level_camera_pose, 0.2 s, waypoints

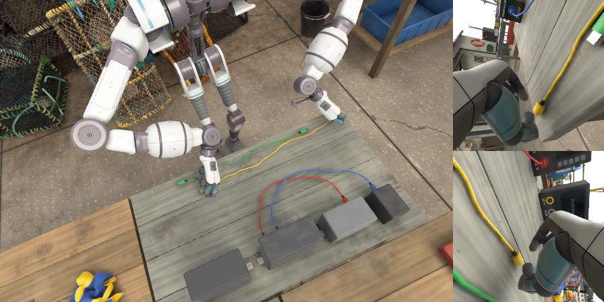R -241 1115 430, -58 74 -34, 48 -3 -88, 15, tips 24 33 133, 25 83 135, 9 54 93. L 414 1116 784, 60 74 29, -47 4 88, 14, tips 24 -34 133, 26 -82 135, 8 -54 92. Base. Camera 1149, -10 87 48, 99 12 0
R440779357442574466548497412015t500500500i500500500m500500500 L603779446560574529453504588014t500500500i500500500m500500500 B500500500

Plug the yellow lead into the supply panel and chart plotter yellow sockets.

R440784358442574466548497412015 L603784446560575529453504588012t500499500
